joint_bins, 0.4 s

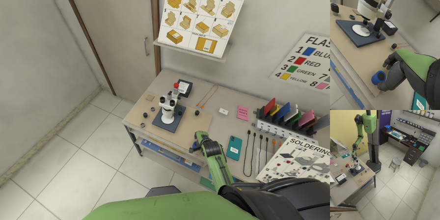R joints -17 11 107 -54 18, 392 -229 70, 0 0 -100, 98 -19 0, 52, tips 15 13 125, 23 81 125, 6 80 125, -10 40 66. Torso joints 917. Base. Camera 122 -8 822, 57 -6 -82, -11 -99 0

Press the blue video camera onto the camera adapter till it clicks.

131 125 112 141 123 139 128 128 128 128 128 128 128 128 128 128 128 128 128 128 128 128
